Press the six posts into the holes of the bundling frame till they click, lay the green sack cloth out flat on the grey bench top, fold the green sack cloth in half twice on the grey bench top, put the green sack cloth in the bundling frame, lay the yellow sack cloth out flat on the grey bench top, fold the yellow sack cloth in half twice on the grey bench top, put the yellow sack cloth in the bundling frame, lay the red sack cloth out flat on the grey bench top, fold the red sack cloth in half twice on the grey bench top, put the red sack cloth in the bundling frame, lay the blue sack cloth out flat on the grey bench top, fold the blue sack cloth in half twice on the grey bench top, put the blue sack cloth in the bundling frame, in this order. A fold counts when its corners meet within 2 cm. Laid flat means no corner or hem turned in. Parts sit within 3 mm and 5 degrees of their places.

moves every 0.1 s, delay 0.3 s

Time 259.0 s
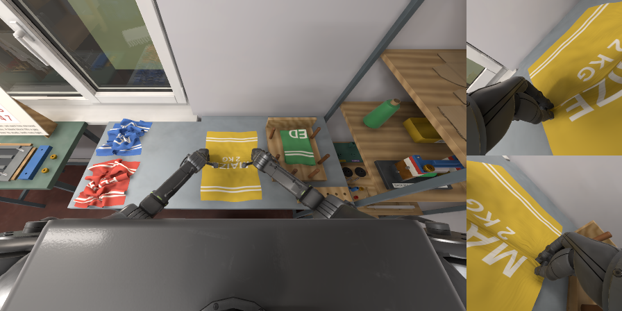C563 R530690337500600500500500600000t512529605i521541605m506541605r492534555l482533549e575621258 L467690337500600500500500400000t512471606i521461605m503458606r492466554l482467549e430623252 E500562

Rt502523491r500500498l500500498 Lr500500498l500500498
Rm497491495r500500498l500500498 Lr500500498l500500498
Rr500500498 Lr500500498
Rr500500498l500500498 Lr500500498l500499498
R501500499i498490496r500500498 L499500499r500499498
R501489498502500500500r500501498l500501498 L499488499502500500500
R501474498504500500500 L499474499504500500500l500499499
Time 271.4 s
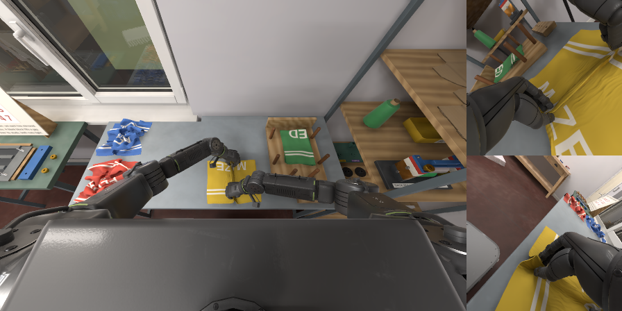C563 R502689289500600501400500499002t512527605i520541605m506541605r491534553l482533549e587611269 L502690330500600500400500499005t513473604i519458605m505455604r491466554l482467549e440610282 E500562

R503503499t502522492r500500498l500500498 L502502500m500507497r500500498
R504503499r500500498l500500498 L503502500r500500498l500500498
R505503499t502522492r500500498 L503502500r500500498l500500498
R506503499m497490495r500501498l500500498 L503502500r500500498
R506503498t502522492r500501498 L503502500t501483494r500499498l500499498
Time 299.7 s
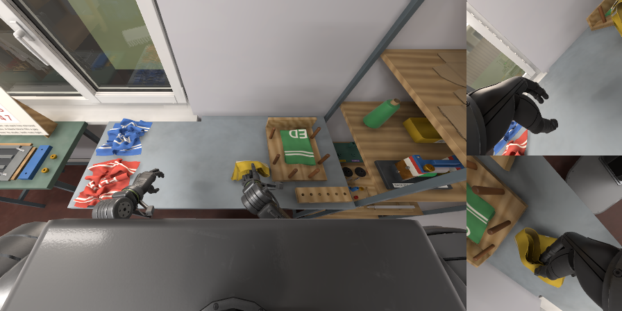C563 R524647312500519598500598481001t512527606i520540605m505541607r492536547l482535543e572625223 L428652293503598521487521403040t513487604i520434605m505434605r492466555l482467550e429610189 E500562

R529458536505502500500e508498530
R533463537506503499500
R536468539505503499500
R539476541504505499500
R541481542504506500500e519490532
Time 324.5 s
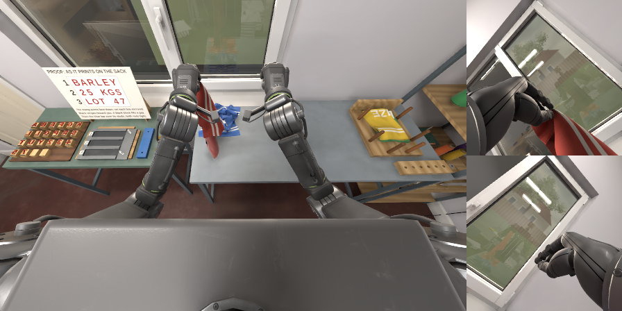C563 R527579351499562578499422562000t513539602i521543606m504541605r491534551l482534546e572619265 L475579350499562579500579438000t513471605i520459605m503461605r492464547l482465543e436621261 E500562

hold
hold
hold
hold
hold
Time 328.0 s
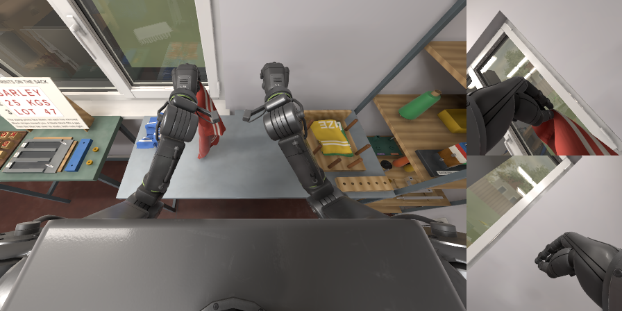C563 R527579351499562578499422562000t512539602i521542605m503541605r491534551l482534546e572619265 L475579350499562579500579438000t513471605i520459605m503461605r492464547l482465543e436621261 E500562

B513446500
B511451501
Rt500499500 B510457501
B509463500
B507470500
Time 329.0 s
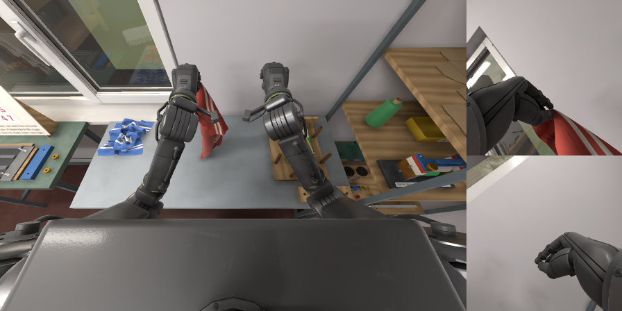C563 R526579351499562578499422562000t512539602i521542605m503541605r491534551l482534546e570619264 L475579350499562579500579438000t513471605i520459605m503461605r492464547l482465543e434621260 E500562

hold
hold
hold
hold
R502500498m499500500 L502499499
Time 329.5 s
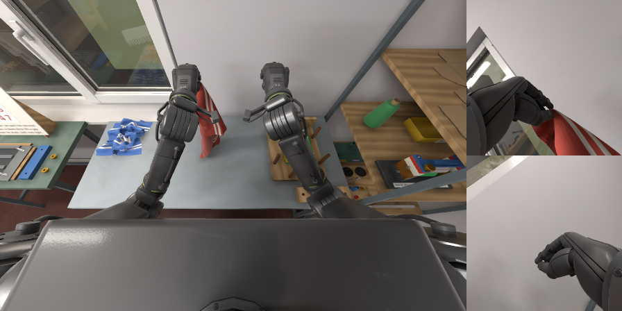C563 R527579351499562578499422562000t513539602i521542605m504541605r491534551l482534546e572619265 L475579350499562579500579438000t513471605i520459605m503461605r492464547l482465543e437621261 E500562

R509506496498500500500t500497501i500501500m500503501 L508499498
R520514494496500500500t500486502i502510501m499512502r500500502l500500501 L517498498501500500500e506498508
R532523492493500500500t500475502i501521501m500523503r500499503l500500502 L527498498e508496512
R540528491492500500500t500475501i500519500m501521500l500500502 L534498499502501500500e513496513
R544531490490501500500t500484500i499514499m501514499r500500502 L537498499502501500500e522498510
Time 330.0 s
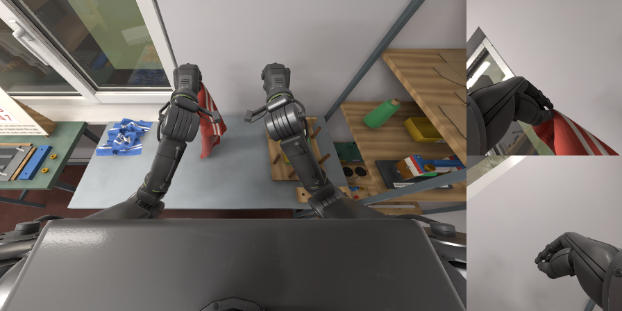C563 R528580351499563578499422563000t512538602i521543605m503543605r491534551l482534546e573619264 L477579350499562579501579438000t513471605i520459605m503461605r492464547l482465543e437621261 E500562

R544532490490501500500i498507499m501506498r500500502l500500501 L538498499e527500508
R544531490490501500500t500498500 L537498498502501500500e528499506
R544532490490501500500r500500501 L536499498502501500500e527499504
R542533489489501500500t500501500m501500500l500499501 L535501497503501500500e525500501
R539536488488501500500 L534506496e523500499
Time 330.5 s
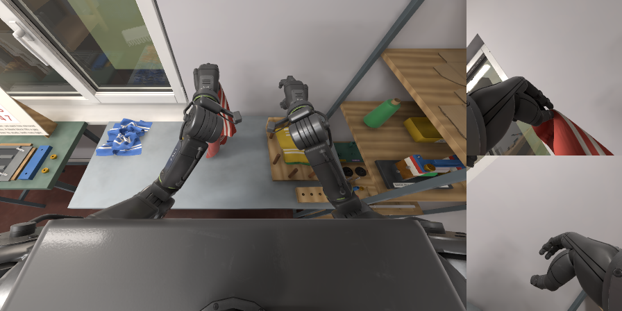C563 R546594347499573568500432573043t512511604i520566605m504567606r492533555l482534549e590617251 L492579350499560580500580440000t513471605i520459605m503461605r492464547l482465543e446620266 E500562

R532540486486500500500m501499500 L532512495500501499500e522501496
R524544485485500500500 L530518493496501499500e514499500
R513547483483500499500t500501501 L526525491494501499500e506499501
R504549482482500499500 L521531490493500500500e503501498
R498548482482500499500 L516538488492500500500e503505490
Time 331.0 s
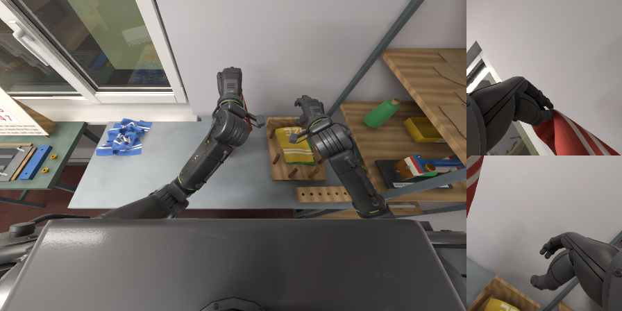C563 R561608342499583556500444583042t513512604i520566605m505566605r492534556l482533550e601612241 L505581349500559581500581441000t513471605i520459605m503461605r492464547l482465543e454620266 E500562

R496546482482500500500 L513544486492500500500e502507483
R495541483482500500500 L506548485491500500500
R495536484483500500500 L498550484490500500500
R495528487488500500500 L487550485488500500500
R495521488493500500500 L478548487487500500500
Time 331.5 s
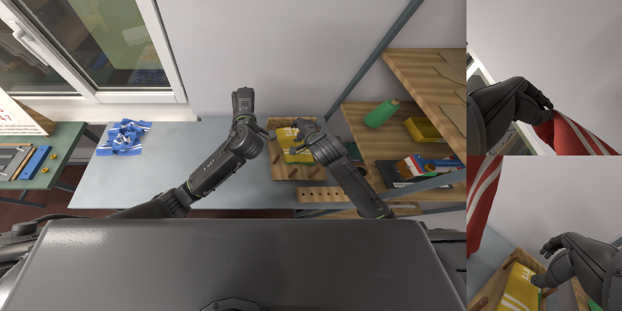C563 R563631334500595531500469595041t513513605i520566605m505566605r492534556l482533550e604610236 L514598344500568574500574432000t513471605i520459605m503461605r492464547l482465543e456622261 E500562

R496514490496500500500 L472546488486500500500e474506481
R496510491 L469544488487500500500e471504482
R496506493 L468544488488500500500e470503482
R496504494499500500500 L467544488488500500500e471502482
R497502494 L468544488489500500500e473502480
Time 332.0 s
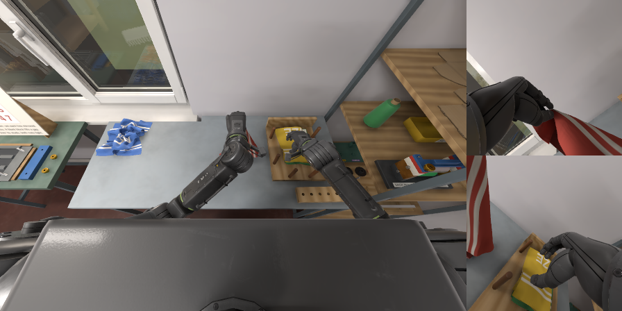C563 R561640329499598520500480598041t513513605i520566605m505566605r492534556l482533550e603611235 L506619339500580561500561420000t513471605i520459605m503461605r492464547l482465543e448625252 E500562

R497501495499500500500 L468544488489500500500e477501478
R497501495 L467544488489500500500
R497501496499500499500 L466543488488500500500
R497501496 L464542488488500500500
R497501497 L463540489489500500500
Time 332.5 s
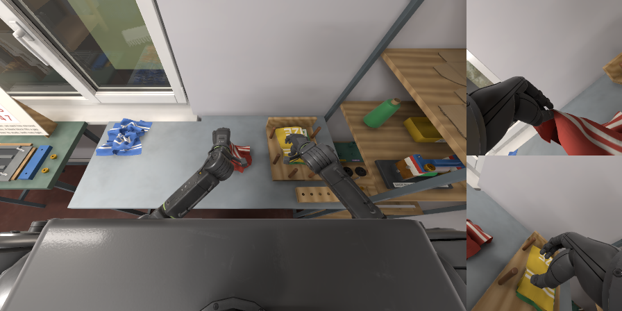C563 R560642327499598518500482598041t513513605i520566605m505566605r492534556l482533550e602611233 L493638334500588547500547412000t513471605i520459605m503461605r492464547l482465543e436626243 E500562

R497500497 L460538489489500500500
R497500497 L459536488489500500500
R497500498 L457534488489500500500
R497500498 L456533488489499501500e468487494
R497499499 L455533489489499501500
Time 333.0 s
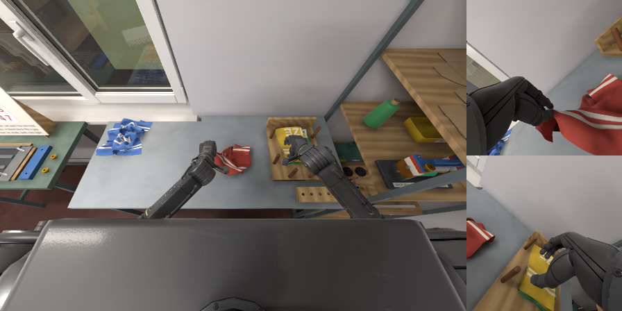C563 R559642326500598518500482598041t513513605i520566605m505566605r492534556l482533550e602612233 L477656329501595532499532405000t513471605i520459605m503461605r492464547l482465543e425623237 E500562

R497499499 L455533489489500500500
R497499499 L455533489489500500500
R497500499 L456533488489500500500
L456532488490500500500
R498499499 L457531489490500500500
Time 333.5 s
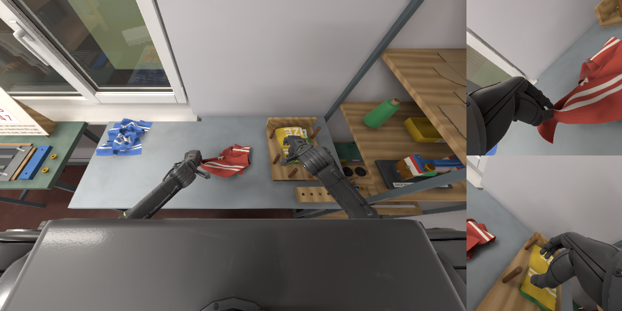C563 R558643326500598518500482598041t513513605i520566605m505566605r492534556l482533550e601612233 L459670324500599516499516401000t513471604i520459605m503461605r492464547l482465543e412618235 E500562

R498499499 L462528490491500500500
R498499499 L469523492492500500500
L480514495
hold
hold
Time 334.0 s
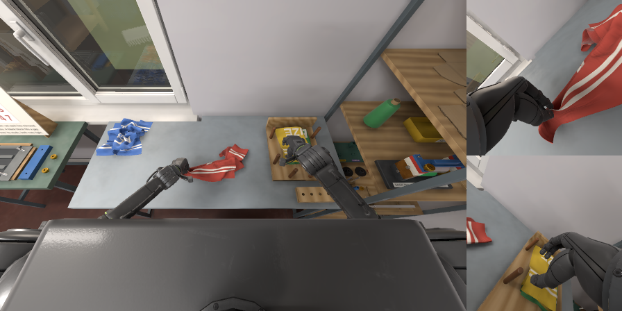C563 R558643326500598518500482598041t513513605i520566605m505566605r492534556l482533550e601613233 L442683319501600502499502400000t513471604i520459605m503461605r492464547l482465543e404612235 E500562

L500500499500499501500
hold
hold
L500499499
R499500499t500502500i500498500m500498500
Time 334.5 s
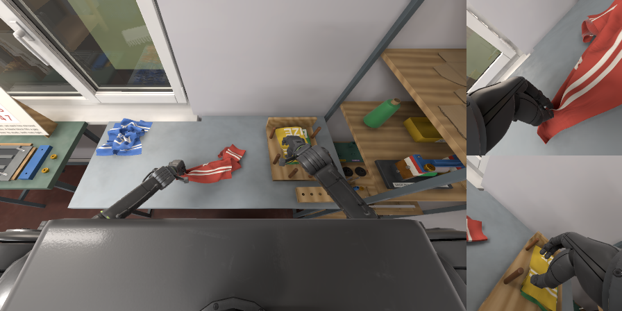C563 R557643326500598518500482598041t513513605i520566605m505566605r492534556l482533550e601613233 L440685318500600500500500400000t513471604i520459605m503461605r492464547l482465543e403612236 E500562

R491504496499498500500t500504499m500498499
R481510493498494500500t500501500i500499500m500499500
R468517489497490500500i500499500
R458522486496487499500t500499500
R451525484495486499500
R448526484495485499500
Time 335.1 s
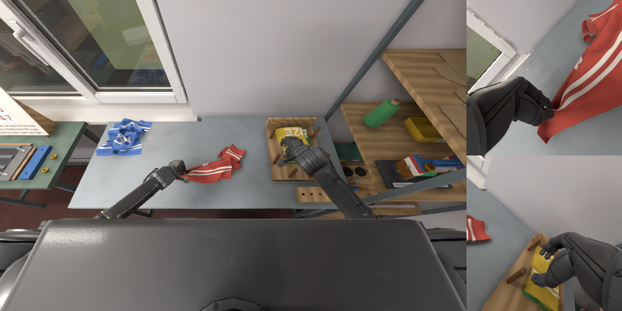C563 R554645325500599516496484599037t513515605i520565605m505564605r492534556l482533550e599614234 L440685318500600500500500400000t513471604i520459605m503461605r492464547l482465543e403612235 E500562

R448526484495485499500
R448527483495484499500
R448527483495484499500
R448527483495484499500
R451525484494484499500e479508515
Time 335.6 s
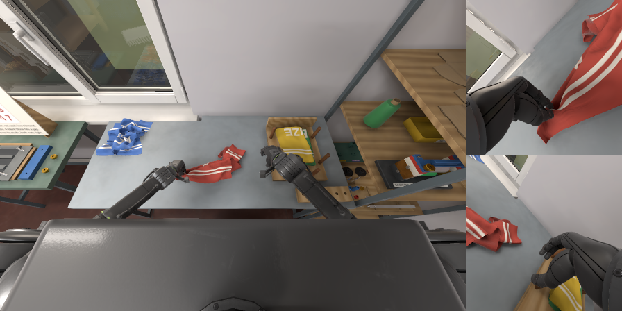C563 R533656318499600509476491597037t513515604i520564605m505565605r492534556l482533550e590620236 L440685318500600500500500400000t513471604i520459605m503461605r492464547l482465543e404612235 E500562

R455524486494484499500
R458528488496487500500
R460535490
R464542493
R470547495
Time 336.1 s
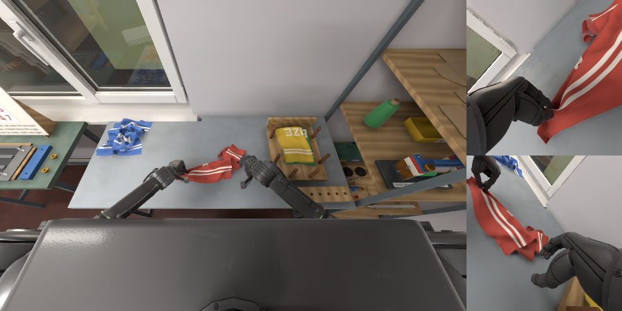C563 R513667312500600501454499589037t513515604i520564605m505565605r492534556l482533550e580623242 L440685318500600500500500400000t513471604i520459605m503461605r492464547l482465543e404612235 E500562

R480545497
R490539498
R497526499
R501514498
R502505493500500500500 L502499492
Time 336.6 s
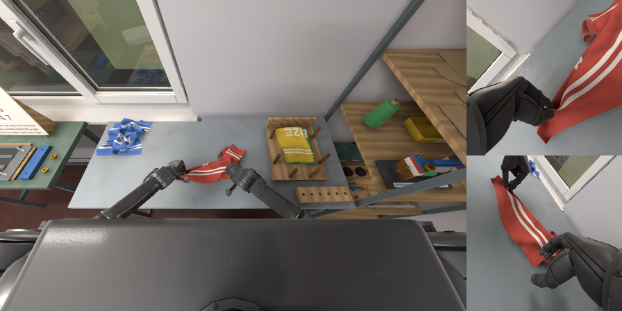C563 R500685310500600500450500587037t513515604i520564605m505565605r492534556l482533550e568626242 L440685318500600500500500400000t513471604i520459605m503461605r492464547l482465543e404612235 E500562

R503501485 L503499484
R504500478m500499500 L504500476e494495486
R505500475 L504500473e494495484
R505500474 L505500472e495495482
R505500474 L505499472e496496480
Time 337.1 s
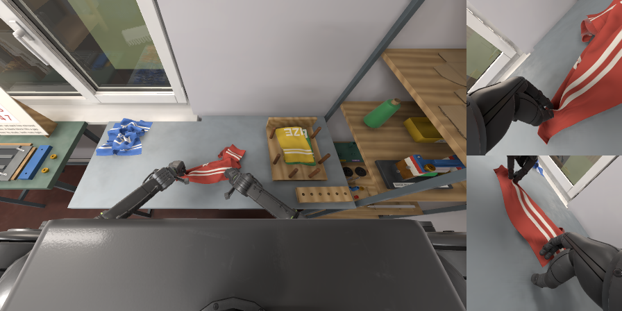C563 R499690307500600500450500587037t513515604i520564605m505565605r492534556l482533550e567626239 L440685315500600500500500400000t513471604i520459605m503461605r492464547l482465543e403611232 E500562

R505500475 L504499473e497496481
R504500476 L504499475e498496482
R503500482 L503500481e499497487
Le499498493
R502492496
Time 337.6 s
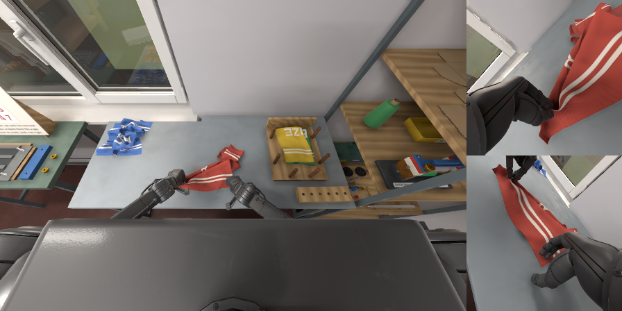C563 R501690298500600500450500587037t513515604i520564605m505564605r492534556l482533550e570626233 L442685306500600500500500400000t513471604i520459605m503461605r492464547l482465543e401610226 E500562

R503481499
R511472501500503500500
R522468503500506500500e520495495
R533469504500509500500e524493493
R539471505500511500500e526491491
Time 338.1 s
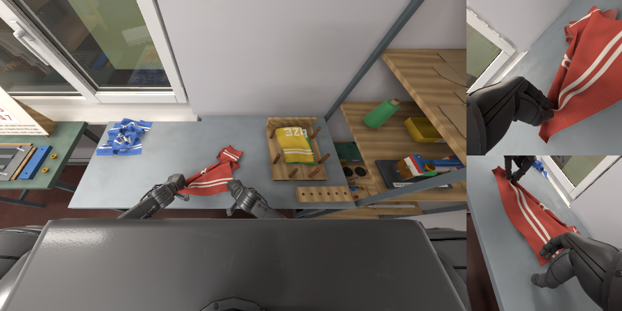C563 R502686293500600500450500587037t513515604i520564605m505564605r492534556l482533550e573626229 L442685301500600500500500400000t513471604i520459605m503461605r492464547l482465543e401609223 E500562

R538476505500511500500
R532482504500509500500
R521488503500506500500
R511494501
hold
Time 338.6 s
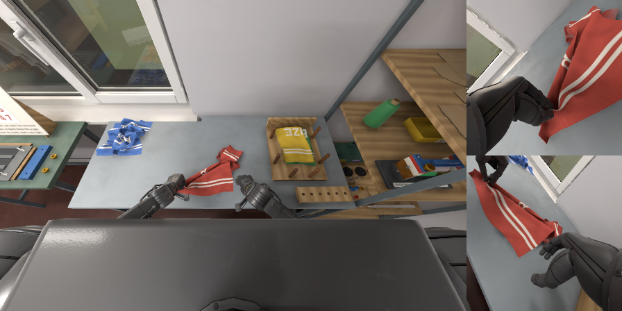C563 R514675295500600500461500592037t513515604i520564605m505564605r492534556l482533550e581623226 L442685301500600500500500400000t513471604i520459605m503461605r492464547l482465543e401609223 E500562

hold
hold
R490503502500503500500
R479506506500507500500
R464510510500511500500
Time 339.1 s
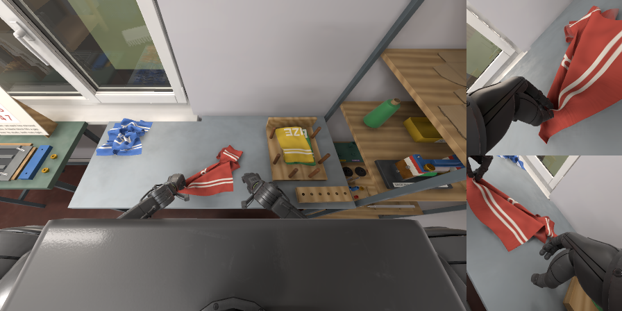C563 R519672296500600500466500594037t513515604i520564605m505564605r492534556l482533550e584622225 L442685301500600500500500400000t513471604i520459605m503461605r492464547l482465543e401609223 E500562

R454513512500514499500e445515511
R449516513500516499500e444512518
R452519513501516499500
R464525510501511500500
R477530505
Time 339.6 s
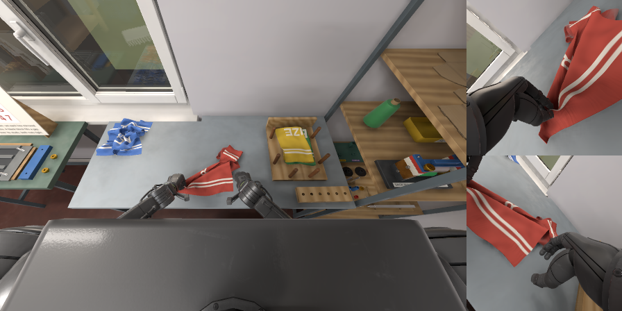C563 R507676299500600499478501598037t513515604i520564605m505564605r492534556l482533550e571626226 L442685301500600500500500400000t513471604i520459605m503461605r492464547l482465543e401609223 E500562

R490530502
R497526500
R501517499
hold
hold
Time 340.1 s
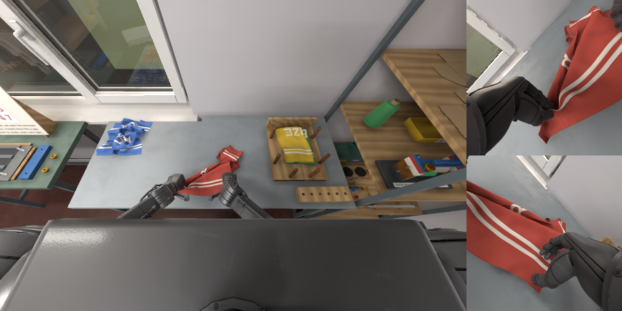C563 R495688303501600500490500600037t513515604i520564605m505564605r492534556l482533550e554628232 L443685301500600500500500400000t513471604i520459605m503461605r492464547l482465543e401609223 E500562

hold
hold
Rt500504500i500496500m500496500
Ri500495500m500495500
Rt500505500i500495500
Ri500495500m500495500
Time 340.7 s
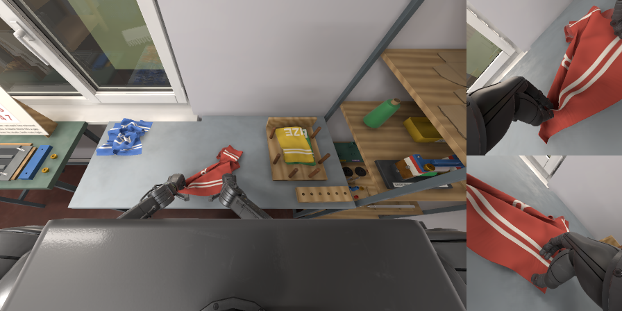C563 R495690303500600500490500599036t512515604i520563605m505563605r492534556l482533550e553628232 L442685301500600500500500400000t513471604i520459605m503461605r492464547l482465543e401609223 E500562

Rt500505500i500495500m500495500
Ri500495500
Rt500505500i500495500m500495500
Rt500506500i500495500m500495500
Ri500494500m500495500
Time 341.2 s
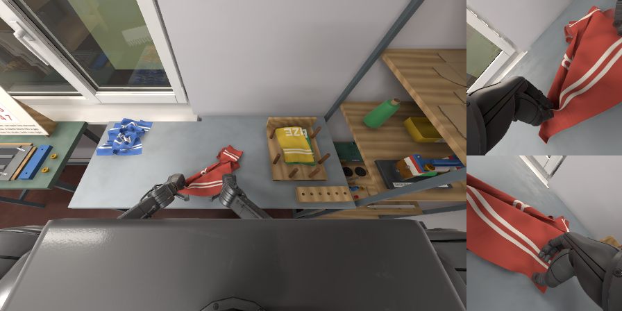C563 R495690303500600500490500599026t512517605i520556605m505556605r492534556l482533550e553628232 L442685301500600500500500400000t513471604i520459605m503461605r492464547l482465543e401609223 E500562

Rt501506500i500494500m500495500
Rt500507500i500494500m500495500
Ri499493499m500495500
Rt500507499i499492499m500495500
Rt500507499i499493499m500495500
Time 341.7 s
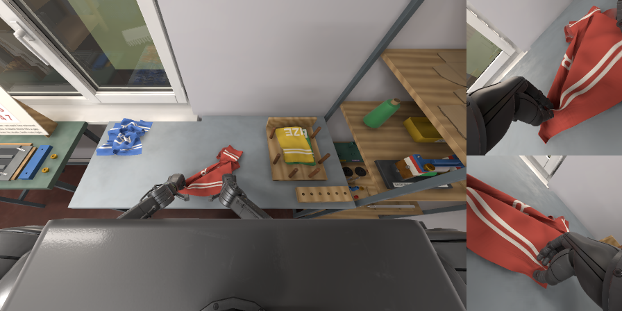C563 R495690303500600500490500599014t512522605i521550606m505548605r492534556l482533550e553628232 L442685301500600500500500400000t513471604i520459605m503461605r492464547l482465543e401609223 E500562

R502503500t500507499i500495499m500495500
Ri500495499m500495500
Rt501503499i500498499m500499499
Rt502511497i498496498m499496497r500500499l501500499
Rt502518494i497493497m499493496r500500497l501500498
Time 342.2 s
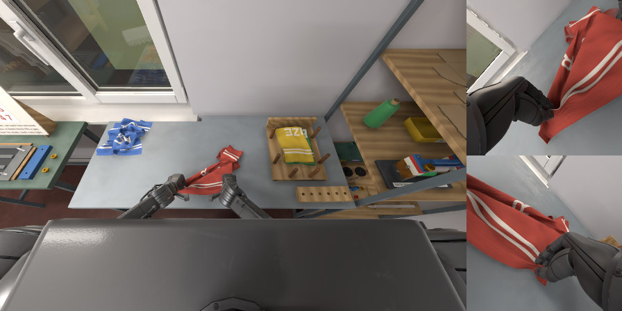C563 R495690303500600500490500599002t512527605i520542605m506542606r492534556l482533550e553628232 L442685301500600500500500400000t513471604i520459605m503461605r492464547l482465543e401609223 E500562

Rt503520493i497492497m499491496
Rl501500498
Rr500500498l500500498
Rt503520493i498491496r500500498
Rr500500498l500500498
Rr500500498
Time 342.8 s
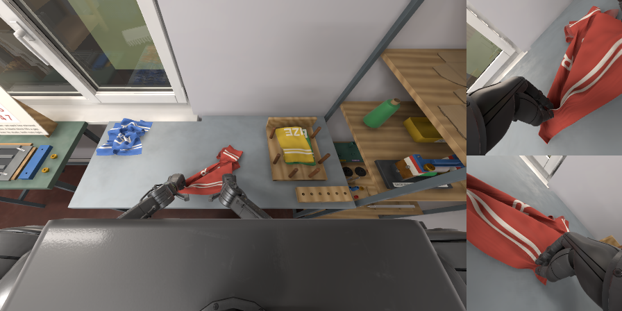C563 R495690303500600500490500599000t512529604i519540605m507540605r492533552l482533547e553628232 L442685301500600500500500400000t513471604i520459605m503461605r492464547l482465543e401609223 E500562

Rm497491495r500500498l500501498
R501502500r500500498 L501499500
R501492500t503521492r500501498 L501493500
R501479500l500501499 L501486500
R503462503501500500500e508500498 L502474503
R506449507502501500500r500501499l500501499e509500500 L505464508502500500500
R510444513507502500500m497490495e510500501 L509455515507501500500
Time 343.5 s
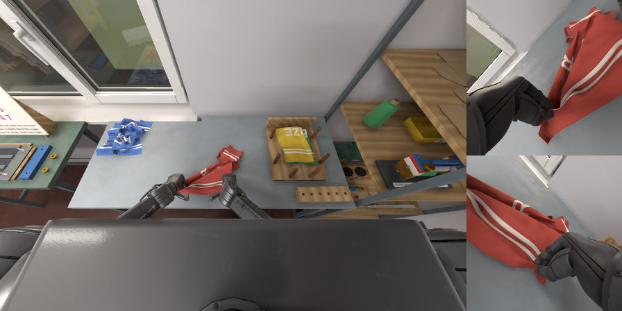C563 R495689303500600500490500599000t512529605i521540605m507541605r492534549l482534544e553628232 L443684301500600500500500400000t513471604i520459605m503461605r492464547l482465543e401609223 E500562

R513443519512504501500 L514450522512501500500
R515444524516504501500r500501499 L516446527516500500500
R517442527517505501500 L518443530517500500500
R518441528517505501500 L518442531517500500500
R519440528516505501500r499501500 L519441532516500500500
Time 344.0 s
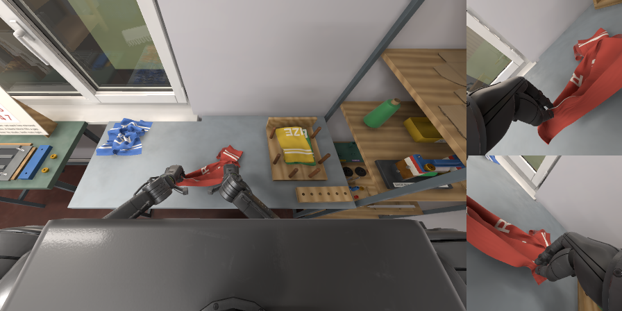C563 R498665309500599511493489599000t512529605i520539605m507541606r492535547l482535543e558628231 L446665308500599511500511401000t513471604i520459605m503461605r492464547l482465543e398606224 E500562

R520440529516504500500e508499515 L520440531516500499500
R521440528517503500500e510498518 L521439530517500499500
R522439527518502500500e513498519 L522439528517500500500
R523439526518501500500 L523440527517500500500
R524439525517500500500 L523440526517500500500e518512529
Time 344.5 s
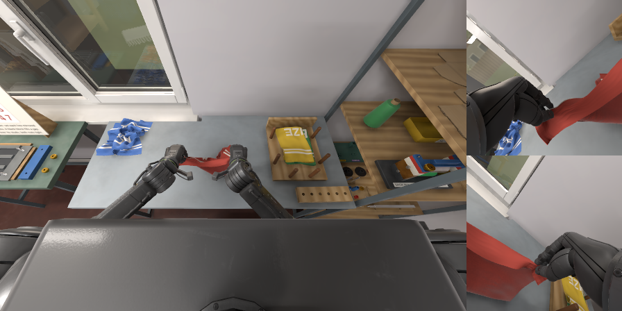C563 R506641322500594534499466594000t512529605i521539605m507541606r491536547l482535543e560627236 L454640322501594534500534406000t513471604i520459605m503461605r492464547l482465543e402610230 E500562

R524439525517500500500 L523439525517500500500e519511532
R524439525516500500500 L523439525516500500500e521509535
R524440526516500500500 L523439526516500500500e524508538
R524440526516500500500 L523440526516500500500e525506540
R524440525516500500500 L523440525516500500500e526503542
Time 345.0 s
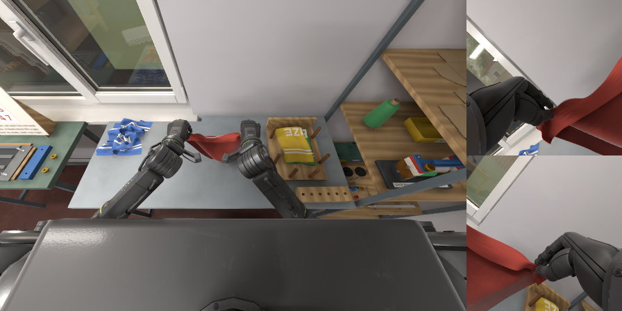C563 R515615334500583555500445583000t512529605i520539605m507541606r491536547l482535543e565626245 L463615334500584555500555416000t513471605i520459605m503461605r492464547l482465543e409615242 E500562

R523441524516500500500 L522441524516500500500
R522443524515500500500 L521443523515500500500
R519451520513500500500 L518451520513500499500
R515460516511500500500 L514461516511500500500
R510474509 L510475510
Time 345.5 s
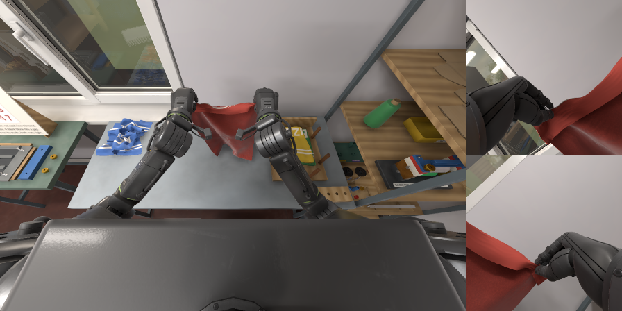C563 R525590346500569572500428569000t512529605i520539605m507541606r491536547l482535543e570622258 L472590346500569572500572431000t513471605i520459605m503462605r492464547l482465543e420616259 E500562

L505486504504501500500
R502495500
R500498499501500500500
hold
hold
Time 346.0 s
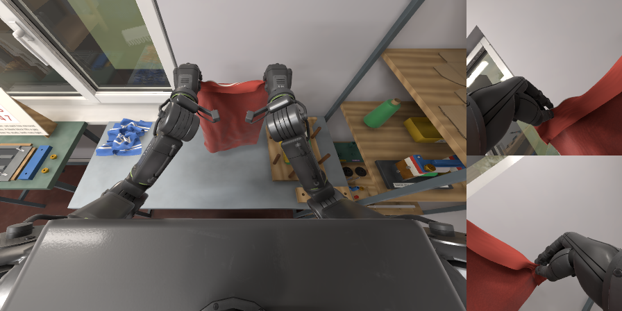C563 R529579350500562578500422562000t512529605i520539605m507541606r491536547l482535543e572619263 L476579351500562578500578438000t513471605i520459605m503462605r492464547l482465543e425615267 E500562

hold
hold
hold
hold
hold
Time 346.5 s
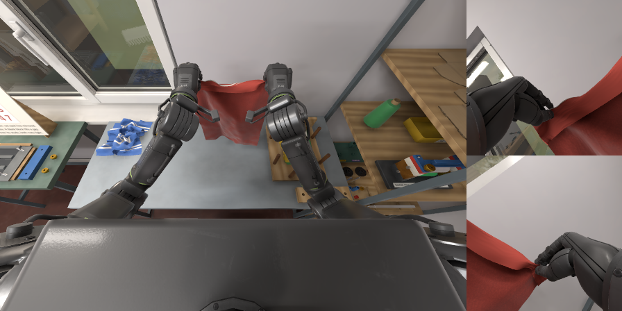C563 R529579350500562579500421562000t512529605i520539605m507541606r491536547l482535543e572619263 L476579351501562578500578438000t513471605i520459605m503462605r492464547l482465543e425615267 E500562

hold
hold
hold
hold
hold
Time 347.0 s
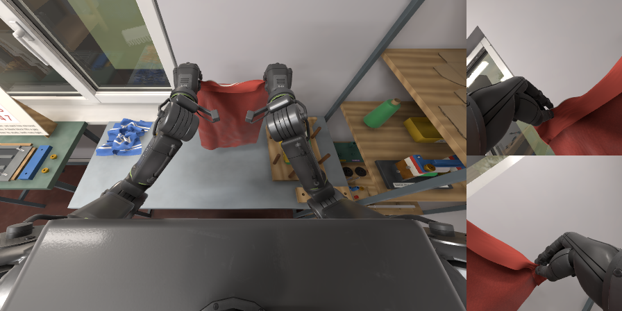C563 R529579350500562579500421562000t512529605i520539605m507541606r491536547l482535543e572619263 L476579351501562578500578438000t513471605i520459605m503462605r492464547l482465543e425615267 E500562

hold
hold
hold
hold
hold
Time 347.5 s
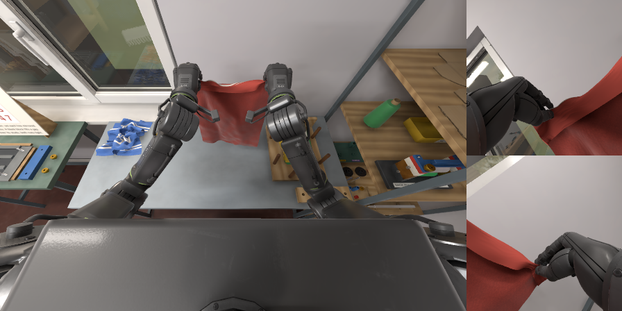C563 R529579350500562579500421562000t512529605i520539605m507541606r491536547l482535543e572619263 L476579351501562578500578438000t513471605i520459605m503462605r492464547l482465543e425615267 E500562

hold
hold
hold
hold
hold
